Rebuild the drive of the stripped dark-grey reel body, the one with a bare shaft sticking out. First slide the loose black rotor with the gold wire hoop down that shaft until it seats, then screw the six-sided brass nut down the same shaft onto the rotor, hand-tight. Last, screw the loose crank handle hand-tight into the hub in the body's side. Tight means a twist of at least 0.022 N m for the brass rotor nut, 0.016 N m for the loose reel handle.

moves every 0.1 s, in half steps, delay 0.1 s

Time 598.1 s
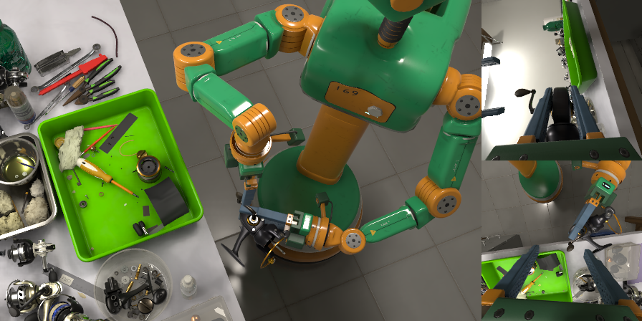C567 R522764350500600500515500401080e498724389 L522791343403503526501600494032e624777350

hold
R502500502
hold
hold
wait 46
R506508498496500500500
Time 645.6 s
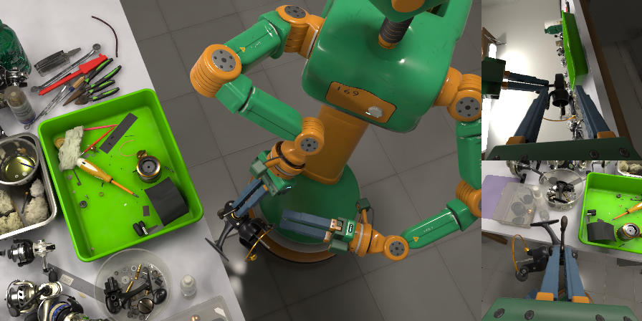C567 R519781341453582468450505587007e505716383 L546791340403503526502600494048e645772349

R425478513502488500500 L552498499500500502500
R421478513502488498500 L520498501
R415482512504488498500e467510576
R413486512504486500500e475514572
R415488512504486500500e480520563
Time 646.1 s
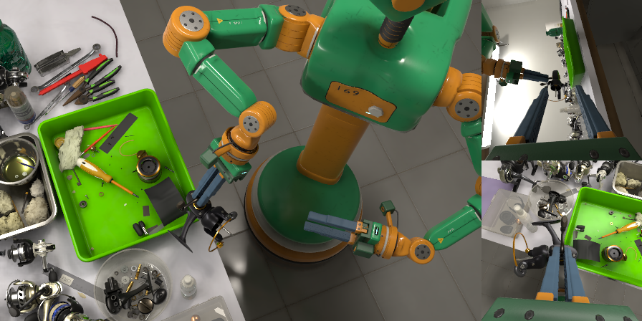C567 R499777343460585466441505581007e493718404 L557790339403503526502600494048e653770351

R417492513504486500500e486522557
R417496513504486500500
R417502511504486500500
R419506511504486500500
R419510511504484500500
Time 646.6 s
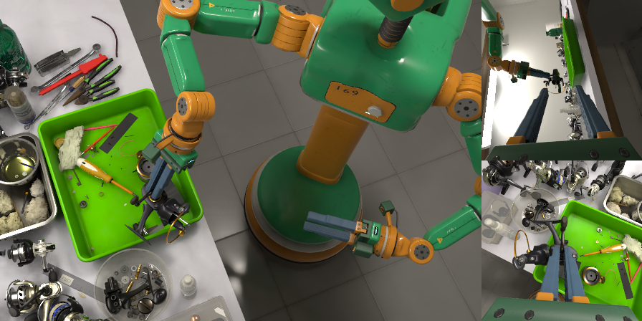C567 R476776346467587464430504572007e489723418 L556790339404503526501600494048e653770351

R419512511504484500500
R421516511504486500500
R429520511504488500500
R436526508504490500500
R444528508504490502500
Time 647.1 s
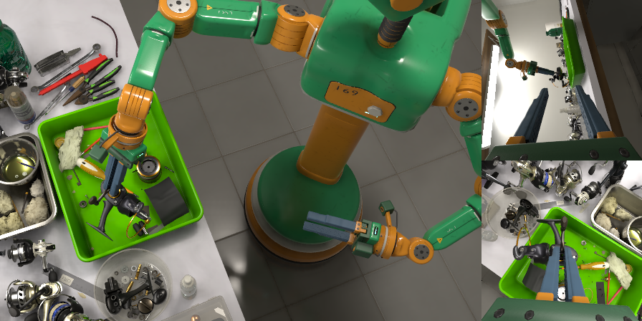C567 R455781348475589463421503562007e488727418 L556790339404503526502600494048e653770351

R454532505502490502500
R470538504
R488540503500498502500
R500526502
hold
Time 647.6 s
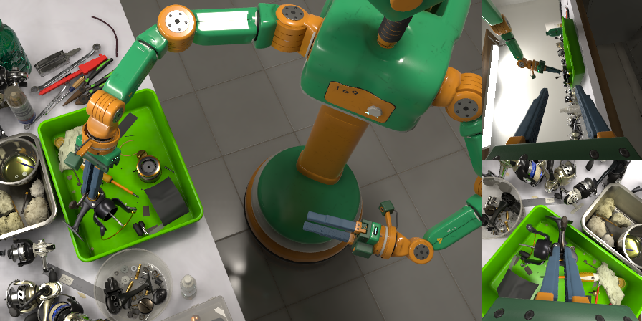C567 R444791349477590463418502557007e488730413 L556790339404503526502600494048e653770351

hold
hold
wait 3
L504500500
hold
hold
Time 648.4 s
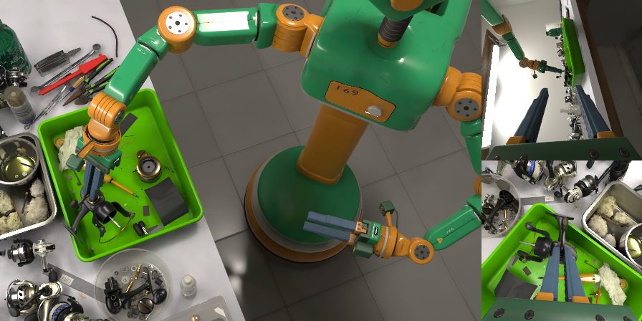C567 R444792349477590463418502557007e488731412 L557790339404503526501600494048e653770351

hold
R502490502500498500500
R504482502500494500500
R506482502500488500500
R508488503498484500500
R508492505498482500500
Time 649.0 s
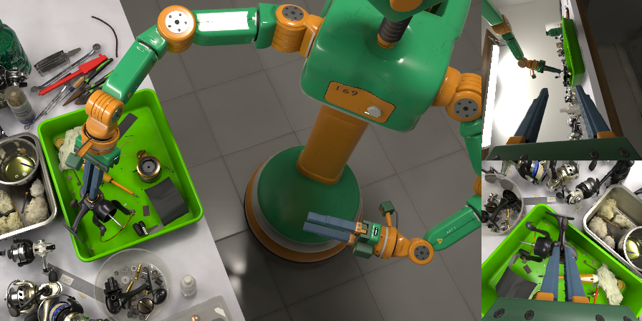C567 R444790349479590463415502553007e488730413 L556790339404503526501600494048e653770351

R508492503498482500500
R508494503498482500500
R510498505498482502500
R510500505498480502500
R508500505498480500500
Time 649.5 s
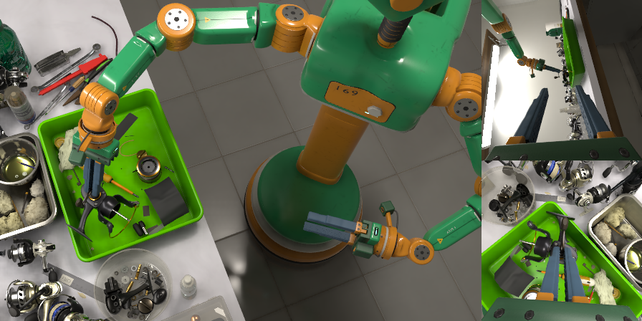C567 R446789350485589458408502538007e488731414 L556790339404503526501600494048e653770351

R508500503498480500500
R508502503498482500500
R510502505498484500500
R510504505498484500500
hold
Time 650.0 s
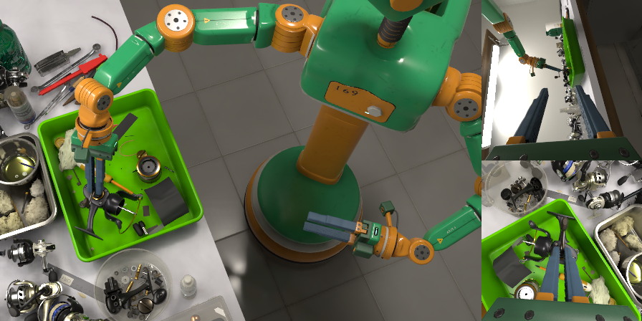C567 R447790351492589455402502521007e488732415 L556790339404503526501600494048e653770351

R504498502500496500500
hold
hold
hold
hold
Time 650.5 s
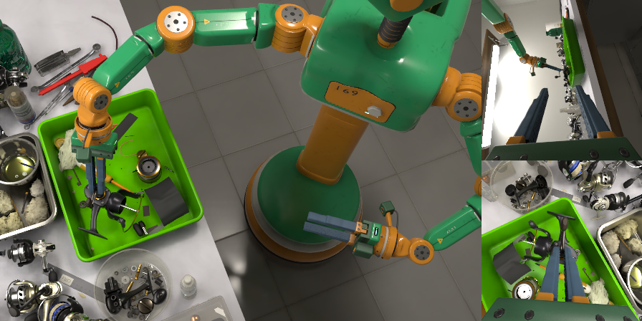C567 R448791351494589454401502517007e488732414 L557790339404503526501600494048e653770351

hold
R504496504
hold
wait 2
R504508500498496500500
R504520500498492500500
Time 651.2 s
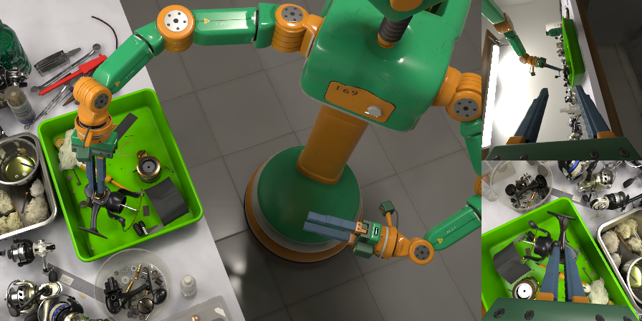C567 R448791351494589454401502516007e488732414 L557790339404503526501600494048e653770351

R504524502500490500500
R504522502500490502500
R506522500500492502500
R504520502500492500500
R504520502
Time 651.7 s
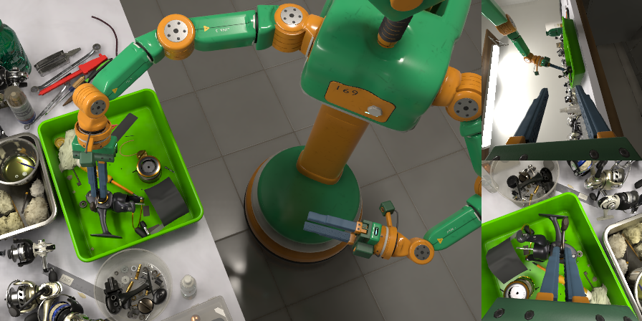C567 R448797351498588453400503508007e488735412 L557790339404503526501600494048e653770351

R502520500
hold
R502506500
hold
hold
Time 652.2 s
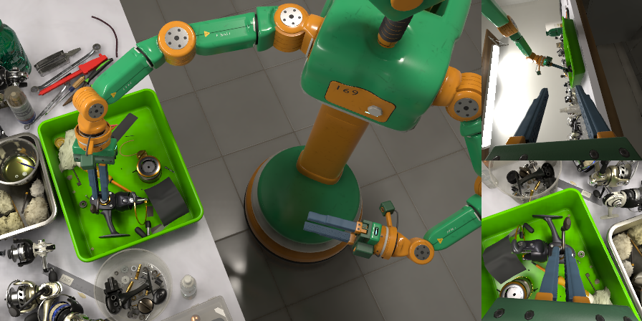C567 R448800351500588453400503507008e489737409 L557790339404503526501600494048e653770351

R500500500500498502508
R500498502500500502500
hold
R502496506500506502500
R503496508500508502500
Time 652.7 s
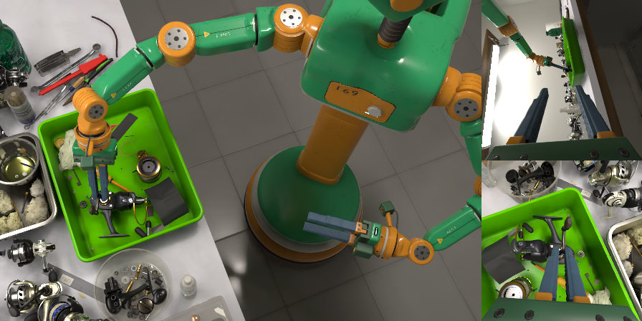C567 R448800351499588453400503507009e489738409 L556790339404503526501600494048e653770351

R503496510500510502500
R501498508500510500500
R501500508500510498500
R501502508500508498500
R501502508500506498500
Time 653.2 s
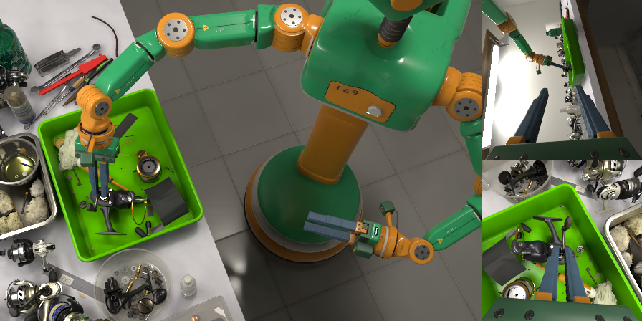C567 R447800353495589454401503516009e488736413 L557790339404503526501600494048e653770351

R501502508500506498500
R500502506500506498500
R498504504500504494500
R500504502500500494500
hold
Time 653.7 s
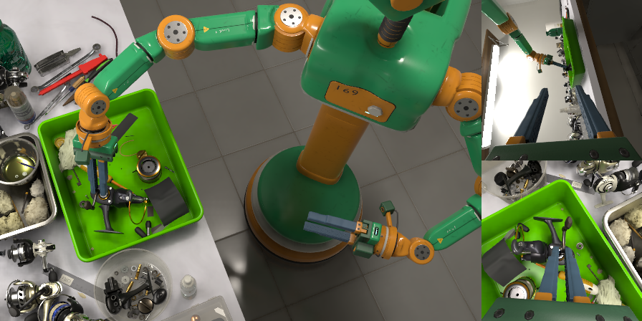C567 R447802354498589454402508520009e488737413 L557790339404503526501600494048e653770351

R502498500498500500500
hold
hold
hold
R502500502
R502502500
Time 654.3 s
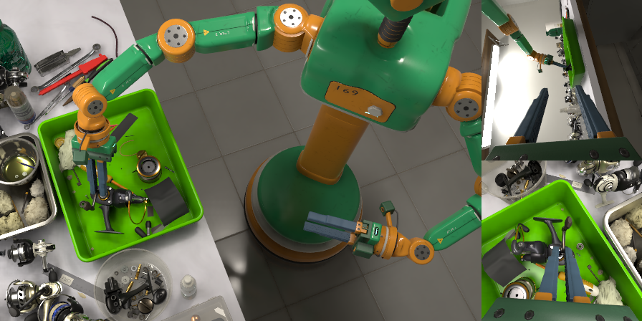C567 R446802354498588453402509520009e488738411 L557790339404503526501600494048e653770351

R502504500
R502504500
R502502500500500500508
R502502500
R500502500
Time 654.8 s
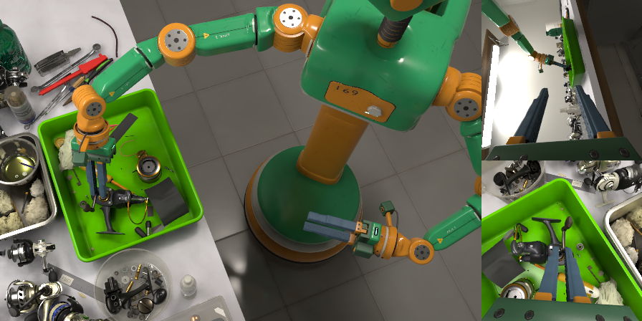C567 R446803354499588453402509520010e489739410 L557790339404503526501600494048e653770351

R500502500
R504498502
hold
hold
hold
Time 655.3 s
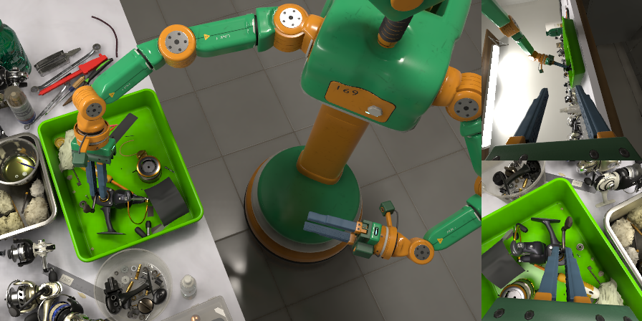C567 R446804354499588453402509520010e489739409 L556790339404503526502600494048e653770351

hold
hold
hold
R502498502500500500514
hold
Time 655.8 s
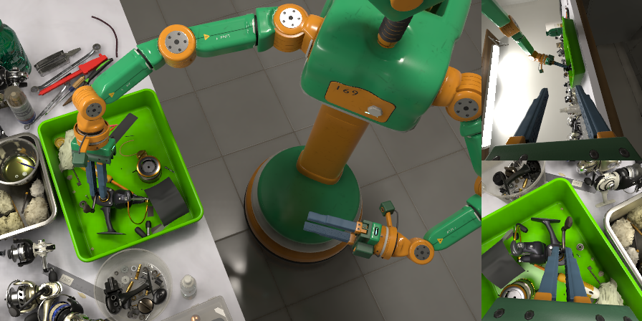C567 R446804354499588453402509520010e489739409 L557790339404503526501600494048e653770351

hold
hold
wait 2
R504496502
R505482510
R503468518
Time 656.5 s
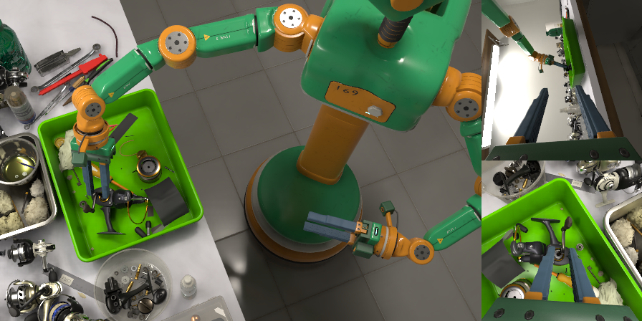C567 R446802354499588453402509520024e489739410 L557790339404503526501600494048e653770351

R504456526
R506450528
R506442532
R504440532
R503460522
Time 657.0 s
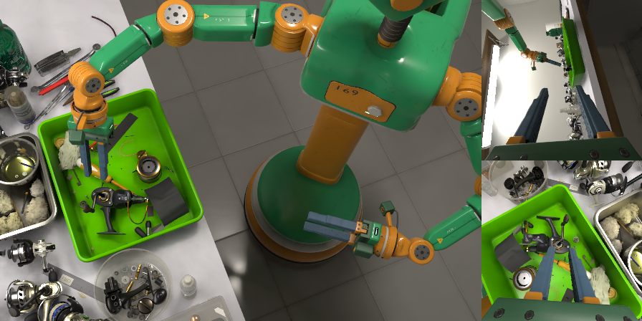C567 R446790361498588453402509520024e488734419 L557790339404503526501600494048e653770351

R505486510
hold
hold
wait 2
R504498500
hold
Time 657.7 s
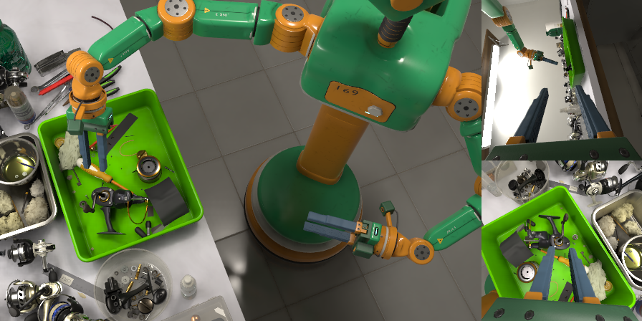C567 R446787363499588453402509520024e488732422 L557790339404503526501600494048e653770351

R502498500
hold
hold
hold
R505472510500500500508
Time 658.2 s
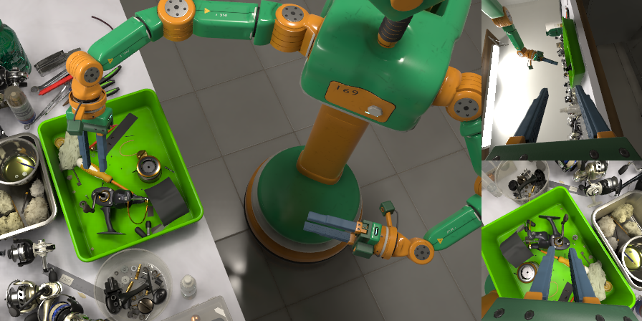C567 R446787363499588453402509520024e488732421 L557790339404503526501600494048e653770351

R505444520500502500516
R504432524
R504432524500500500508
R505434522
R505438520
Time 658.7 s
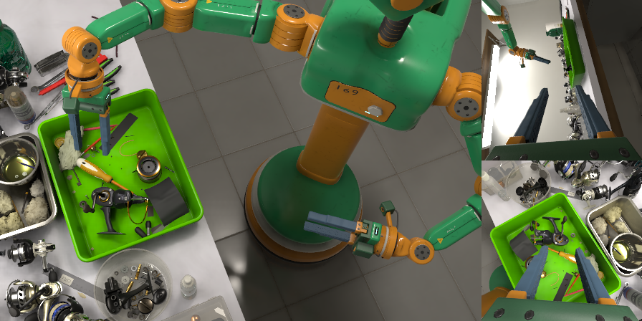C567 R446772367498588453402509520048e488730424 L557790339404503526501600494048e653770351

R505462514
R504486506
hold
hold
hold
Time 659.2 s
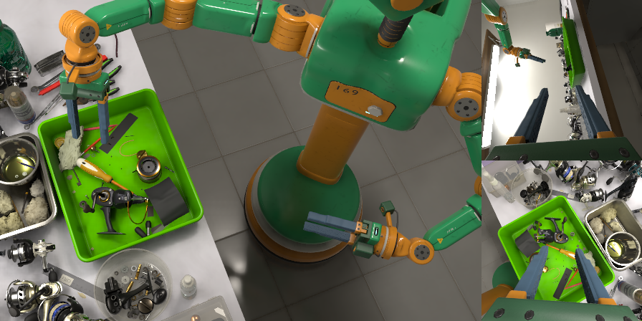C567 R446766370498588453402509520048e489727424 L557790339404503526501600494048e653770351

hold
hold
hold
hold
hold
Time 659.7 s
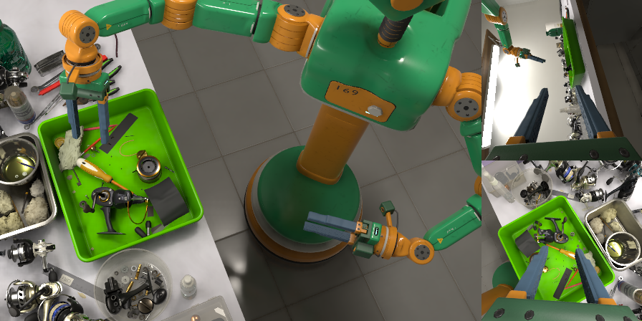C567 R446766370499588453402509520048e489727424 L557790339404503526501600494048e653770351

hold
hold
hold
hold
hold
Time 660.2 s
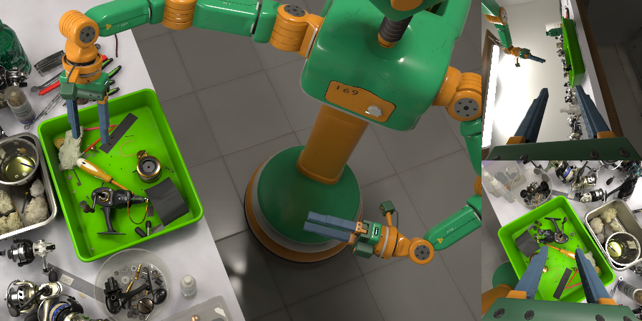C567 R446766370499588453402509520048e489727424 L557790339404503526501600494048e653770351

done
